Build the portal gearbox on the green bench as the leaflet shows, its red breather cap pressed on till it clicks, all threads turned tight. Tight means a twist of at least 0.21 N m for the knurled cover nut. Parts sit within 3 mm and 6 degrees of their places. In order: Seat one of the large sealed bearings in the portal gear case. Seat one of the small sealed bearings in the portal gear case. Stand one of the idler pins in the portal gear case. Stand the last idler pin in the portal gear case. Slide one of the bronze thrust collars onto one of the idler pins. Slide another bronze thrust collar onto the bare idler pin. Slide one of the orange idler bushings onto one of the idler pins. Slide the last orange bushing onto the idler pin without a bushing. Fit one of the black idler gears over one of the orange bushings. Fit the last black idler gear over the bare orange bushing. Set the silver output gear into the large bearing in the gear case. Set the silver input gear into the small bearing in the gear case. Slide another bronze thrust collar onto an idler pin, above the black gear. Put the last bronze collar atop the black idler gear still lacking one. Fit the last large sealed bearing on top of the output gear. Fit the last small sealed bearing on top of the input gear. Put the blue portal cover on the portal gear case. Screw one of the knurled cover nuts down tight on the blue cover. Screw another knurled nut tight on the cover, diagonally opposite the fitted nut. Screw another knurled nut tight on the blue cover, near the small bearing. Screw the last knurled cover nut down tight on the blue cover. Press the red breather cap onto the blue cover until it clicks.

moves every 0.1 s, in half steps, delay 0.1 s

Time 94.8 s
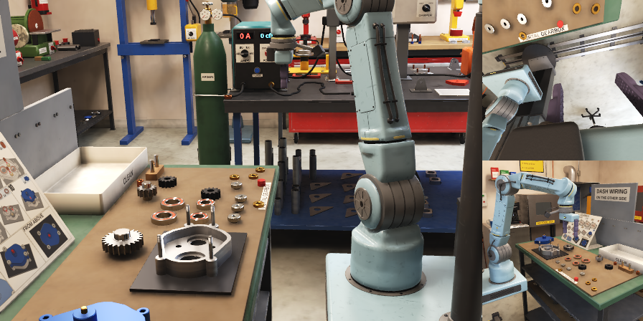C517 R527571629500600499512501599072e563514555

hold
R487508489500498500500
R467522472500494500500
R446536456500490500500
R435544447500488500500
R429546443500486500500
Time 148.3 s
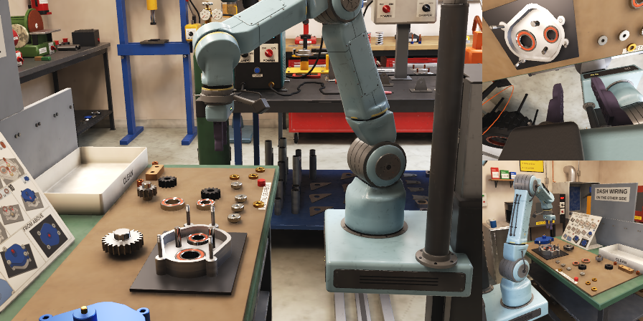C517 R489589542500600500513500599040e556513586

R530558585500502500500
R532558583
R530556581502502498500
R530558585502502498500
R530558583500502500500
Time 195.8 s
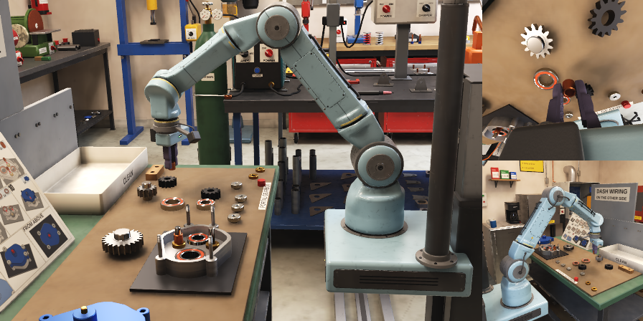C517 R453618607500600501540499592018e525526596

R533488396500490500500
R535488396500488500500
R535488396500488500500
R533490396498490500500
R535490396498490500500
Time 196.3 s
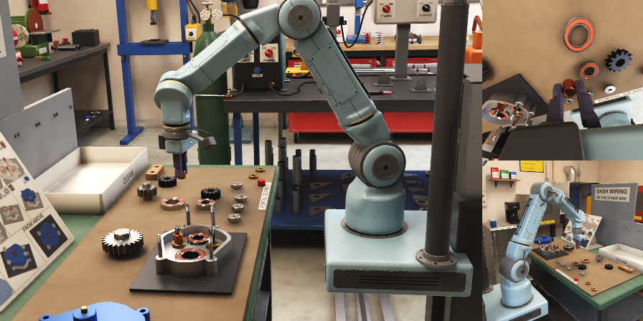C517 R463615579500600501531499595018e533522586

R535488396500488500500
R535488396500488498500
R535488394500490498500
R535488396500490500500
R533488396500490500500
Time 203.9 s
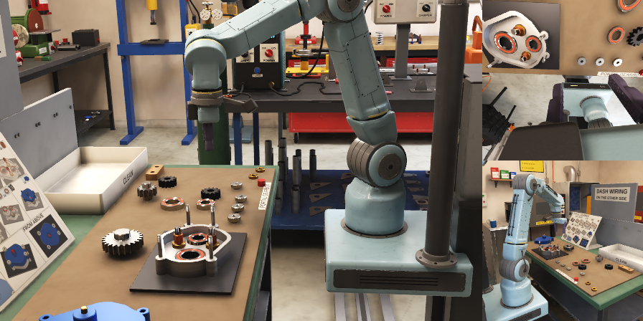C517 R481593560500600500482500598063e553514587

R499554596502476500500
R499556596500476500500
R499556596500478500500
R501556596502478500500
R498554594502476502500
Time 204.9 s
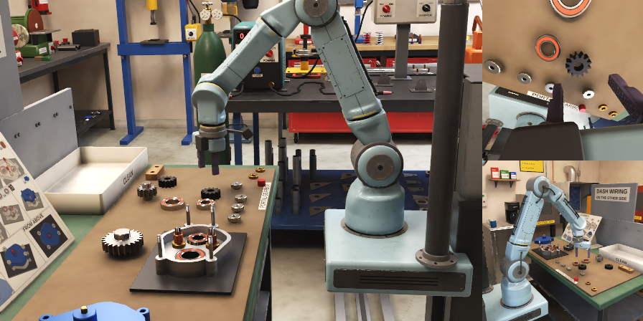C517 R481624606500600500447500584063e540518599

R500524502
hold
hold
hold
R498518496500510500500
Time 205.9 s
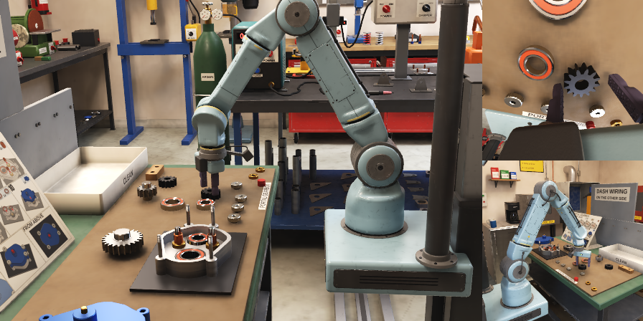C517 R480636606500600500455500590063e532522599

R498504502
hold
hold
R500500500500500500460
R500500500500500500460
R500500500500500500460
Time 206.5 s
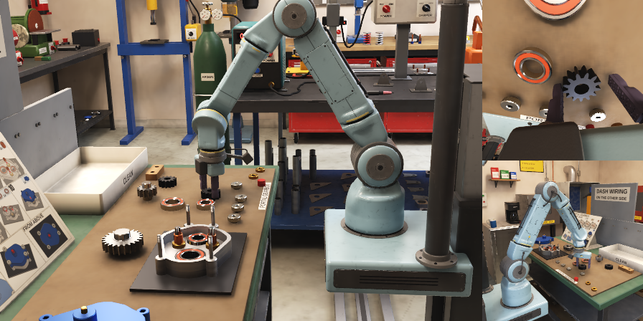C517 R480637606500600500455500589061e531522599

R500500500500500500460
R500500500500500500490
R500500500500500500490
R500500500500500500490
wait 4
R500470496
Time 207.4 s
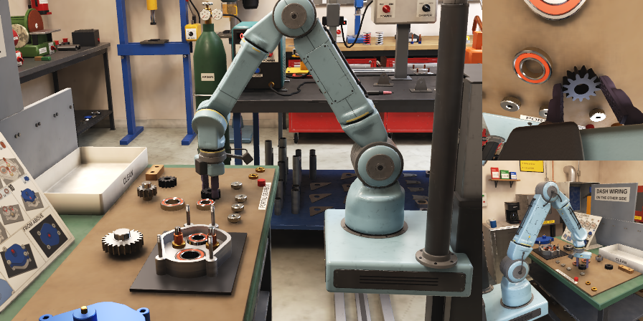C517 R480637606500600500455500589050e531522599

R500442490
R497434472
R490444452500502500500
R485456427500510500500
R484468407500518500500
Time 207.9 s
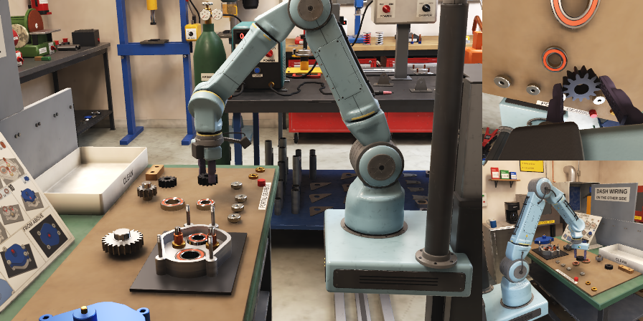C517 R478622596500600500458500591050e540518594

R479476395500522500500
R479476393500524500500
R479478395500524500500
R479478393500522500500
R479478391498522500500
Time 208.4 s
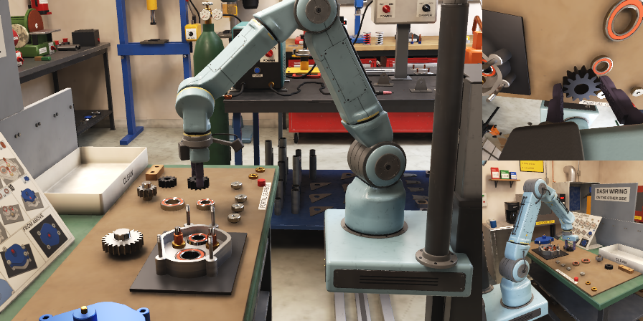C517 R472616567500600501479499598050e539520583

R481478391498524500500
R481478393500524500500
R479478393500522500500e485522443
R479478393498522500500
R481480395500522500500
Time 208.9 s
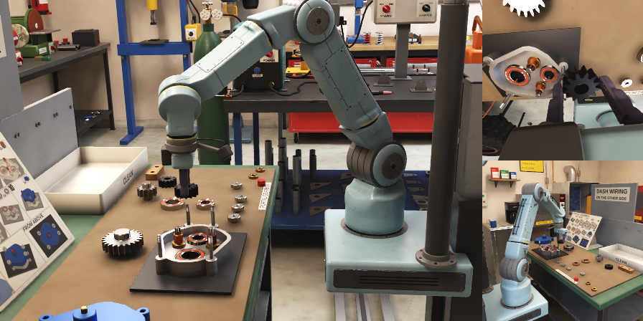C517 R467610537500600500501500600050e534525569

R482492405500518500500
R484510421500512500500
R492534456498506500500
R497548486
R500540500
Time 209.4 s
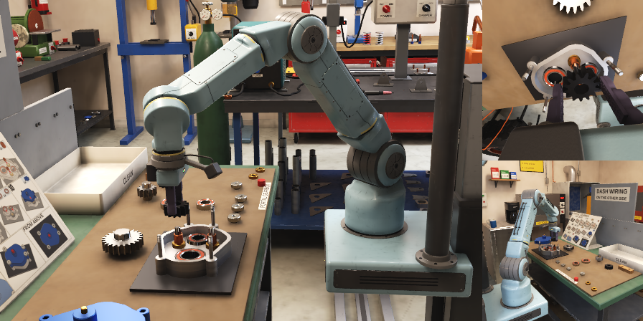C517 R464615521500600500511500599050e529532558

R500522502
R500508502
hold
hold
hold
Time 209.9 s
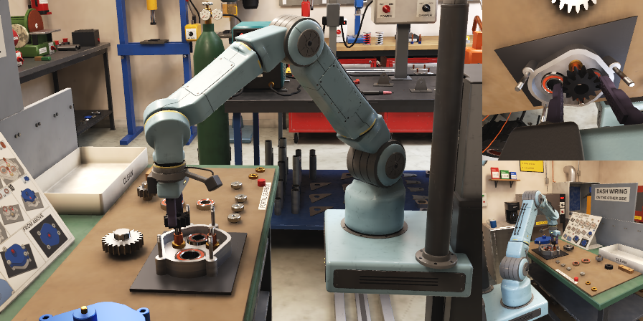C517 R464619521500600500511500599050e528533558

R502498500
hold
R502500500
R502504500
R502508500
R500510500
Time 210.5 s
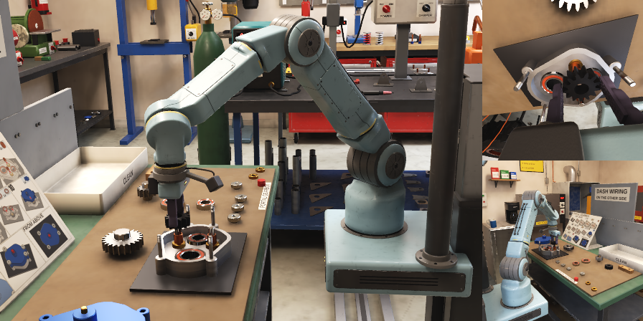C517 R464620521500600500511500599050e528533558

R500510500
R500510500
R500510500
R500510500
R500510500
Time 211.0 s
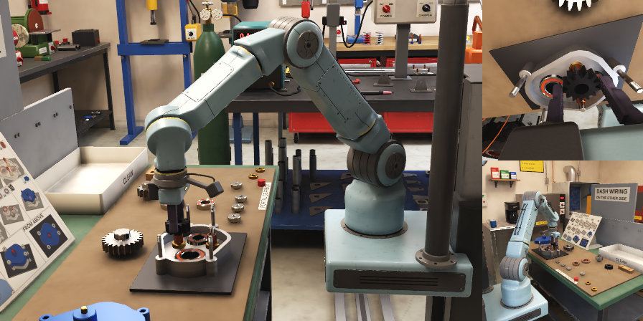C517 R464623521500600500511500599050e527534557

R500510500
R500510500
R500508500
R502508500
R500510500
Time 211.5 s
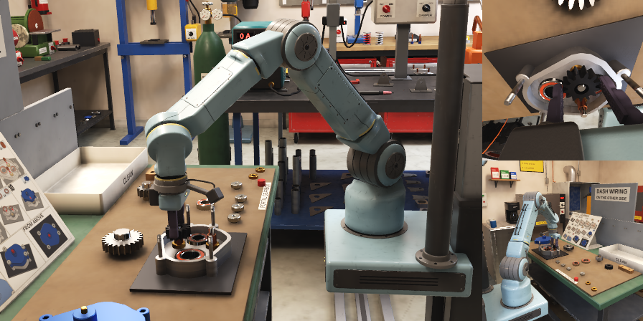C517 R464626521500600500511500599050e526535557

R500510500
R500508500
R500508502
R500510500
R500510500
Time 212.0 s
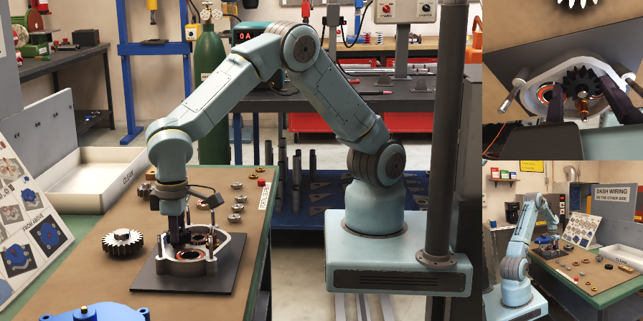C517 R464629521500600500511500599050e525536556

hold
hold
R500500500
R500500500500500500510
R500498500500500500503
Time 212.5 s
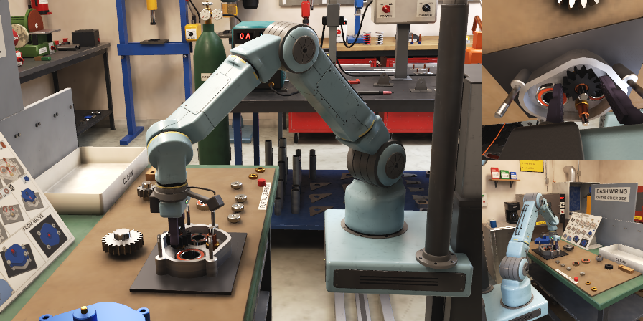C517 R464629521500600500511500599053e525536556

hold
hold
hold
hold
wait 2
R500492498
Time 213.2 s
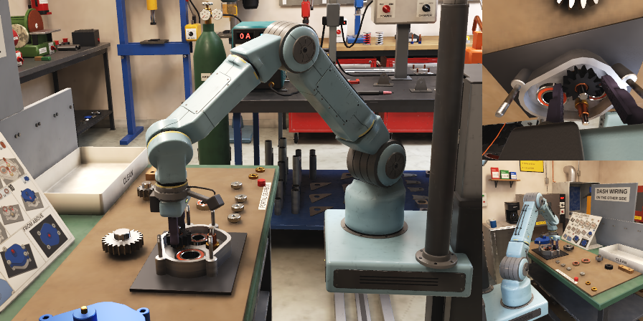C517 R464629521500600500511500599053e525536556

R500480498
R500458498
R500438498
R502426500
R500426500
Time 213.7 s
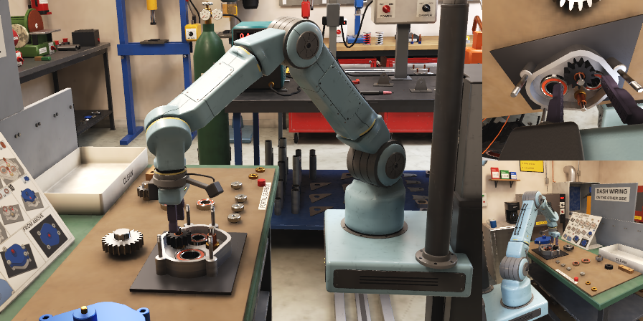C517 R464618520500600500511500599053e529532558

R500426500
R500426500
R500424500
R500424500
R500426502
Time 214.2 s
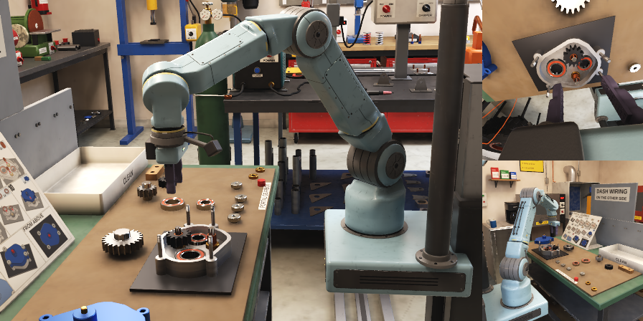C517 R464597520500600500511500599053e533528561

R500426504
R499432514
R495442528500500500509
R489472559
R484508583
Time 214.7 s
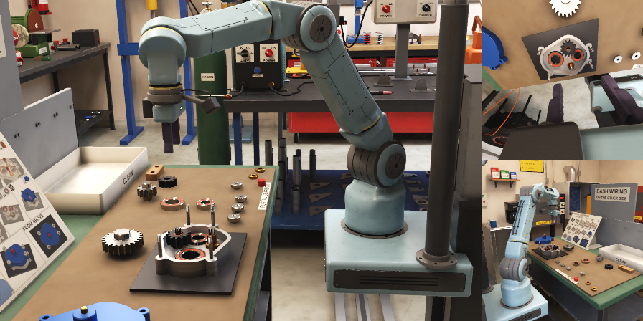C517 R463579525500600500511500599060e535525566

R481528599
R483536599
R483540599
R483540599
R483540599
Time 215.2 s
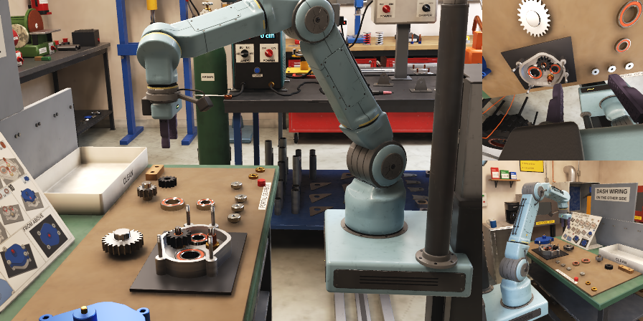C517 R458588552500600500511500599062e535522577

R483540599
R483538597
R483540601502502500500
R483540601
R483540599
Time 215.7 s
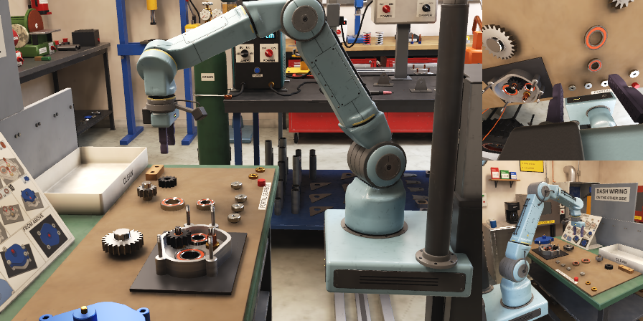C517 R454599579500600500512500599062e531523586

R483538599
R483538599
R483540599
R483540601
R483540599
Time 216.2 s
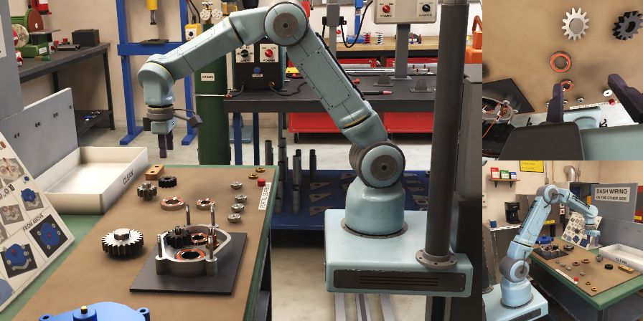C517 R449610606500600500512500599062e523528596

R483538597
R482540593
R486540581
R490546553e473526519
R497550522
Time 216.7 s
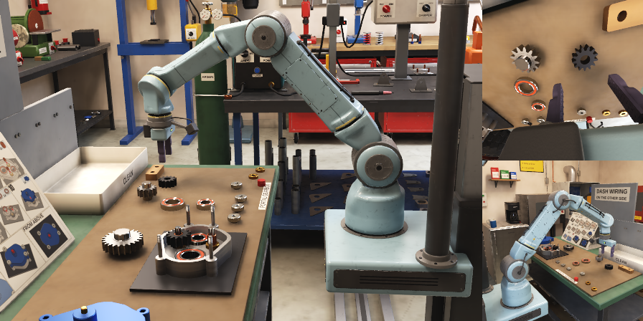C517 R445621631500600500512500599062e514536606

R500538502
R500522500
R500508500
hold
R500500500
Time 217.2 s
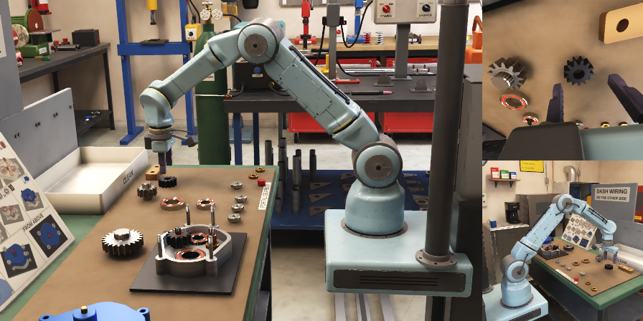C517 R445628632500600500512500599062e512538607

hold
R500504500
R502520500500496500500
R502536500500494500500
R502538500500496500500
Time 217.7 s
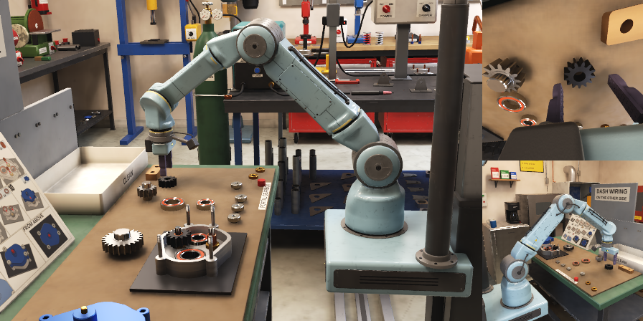C517 R445632632500600500509500600062e510539607

R502530502
R500518504
R500510504
R500504502
hold
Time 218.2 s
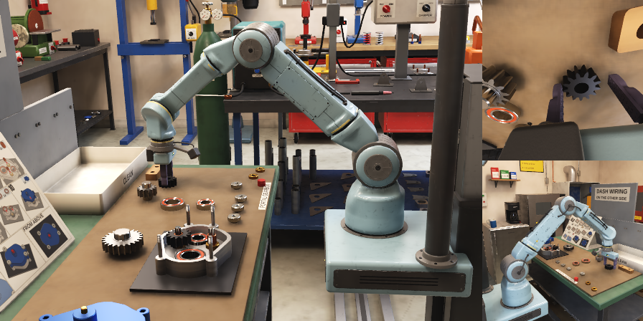C517 R445637632500600500509500600062e509541608

R500502500500500500460
R500500500500500500460
R500500500500500500460
R500500500500500500460
R500500500500500500490
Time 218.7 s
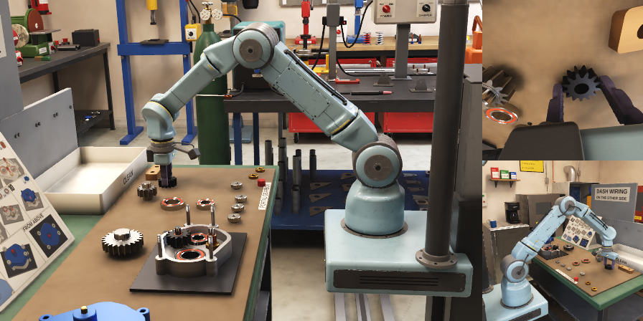C517 R445637633500600500509500600050e509541608

R500500500500500500490
R500500500500500500490
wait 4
R502470496
R506442492
R515432479
R526440463
R541450438502498500500
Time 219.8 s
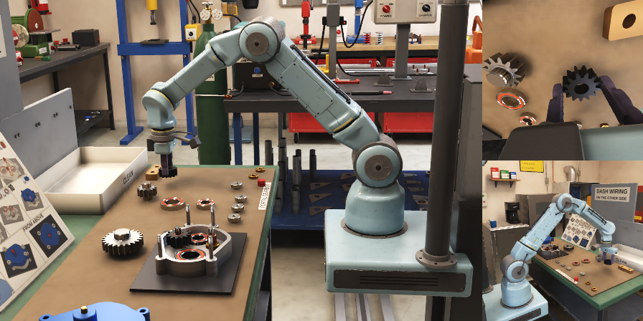C517 R447626629500600500509500600050e516533605

R552460421502496500500
R558466413500494498500
R558468411
R560470411500496500500
R560470409500494500500
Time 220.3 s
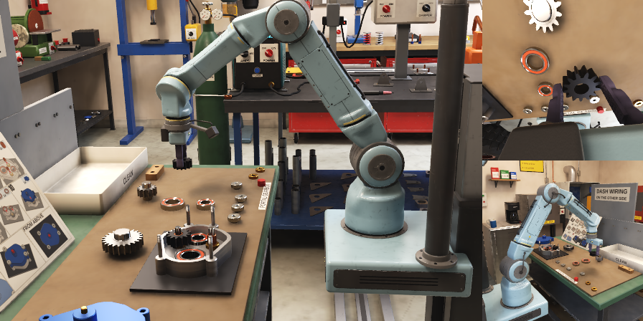C517 R462616607500600501506499600050e533522594

R560470411
R558470411500496498500
R560470409500496500500
R560470411500496500500
R558470413498496498500
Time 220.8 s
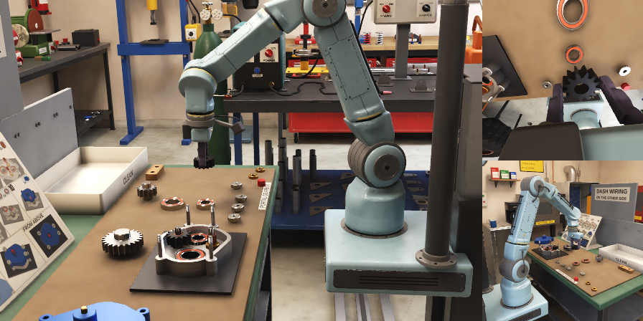C517 R478608583499600501502499600050e550514588

R552478419498496498500
R536506446500496500500
R517534473
R504536492
R500522498
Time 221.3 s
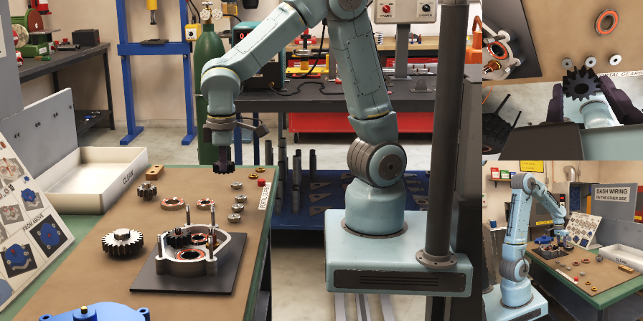C517 R488609568500600500499500600050e554514586

hold
hold
hold
B500501500
R500500500 B500507500
B500520500
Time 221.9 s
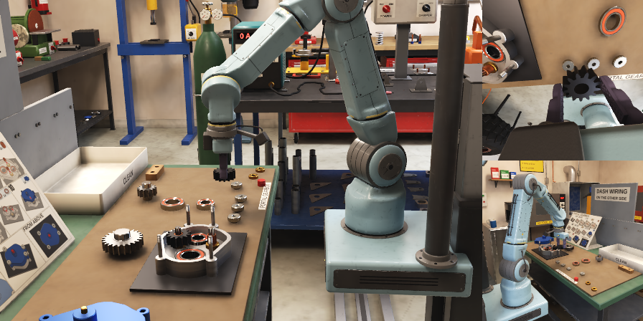C517 R488611568500600500499500600050e553514585

R500500498 B500534500
B500546499
B500553499
B500557499
B500557500
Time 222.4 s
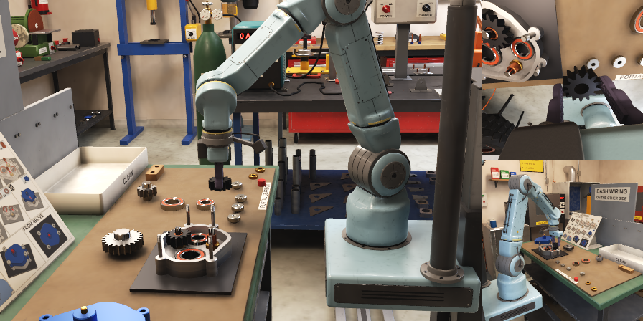C517 R485611546500600500499500600050e550514560

B500554499
B500546499
B500536500
B500524500
B500510500
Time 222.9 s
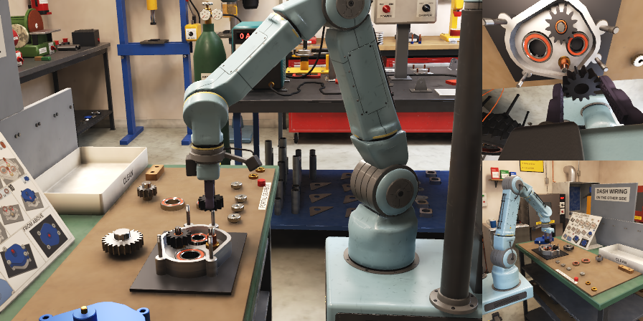C517 R482611520500600500499500600050e547514537

hold
hold
hold
hold
hold
